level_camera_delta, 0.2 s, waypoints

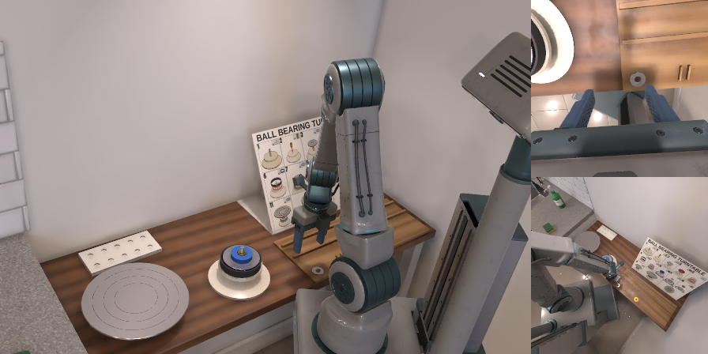R 212 949 1171, 0 100 1, 81 0 58, 68. Base. Camera 1060, 6 54 84, 99 -10 0

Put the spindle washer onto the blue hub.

R533537506500500499500 B500500500
